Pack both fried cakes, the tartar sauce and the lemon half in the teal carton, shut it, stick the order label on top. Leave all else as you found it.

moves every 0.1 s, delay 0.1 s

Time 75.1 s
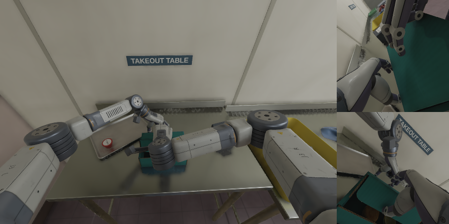C540 R487620341498593536494464593070t515504625i524590625m506589625r490541568l479539560e571573314 L482638368501600493401500487069t515496624i524411625m506411625r490460566l478461560e413578304

Rt500509500
Lt500502500i502498500m500498500
R500503500
R500505498r499500501 Li502498500
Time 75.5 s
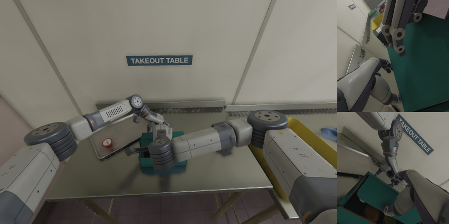C540 R487620341498593536494464593069t515505624i524590625m506589625r490541568l479539560e571573314 L482638368501600493401500487072t515497624i524410625m506409625r490460566l478461560e413578304

R500508496501500500500r499499500 Li501498500
R500510495
R500512494501500501500r500499500 Li501498500
R501513494t499506500r501499499 Li501498500
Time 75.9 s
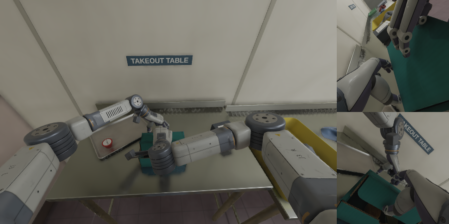C540 R487623339498593537494463593068t515506624i524590625m506589625r489541568l479539560e570576314 L482638368500600493401500487073t515497624i524409625m506409625r490460566l478461560e413578304

R501512495499501500500
R500509496496501500500 Li501498500
R500505497492500500500t499505500r500499499e501499500
R500502498489500500500r500499499e503495501 Li500498500
